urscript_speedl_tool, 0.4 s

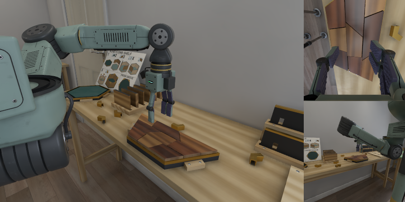R 30 251 501, 0 100 0, 71 -1 70, 64. Camera 377, 1 38 93, 100 -2 0

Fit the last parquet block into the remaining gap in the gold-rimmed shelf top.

speedl(in_tool([0.141, -0.017, -0.135, 0.00, 0.01, 0.00]), a=5)
rq_move(0)
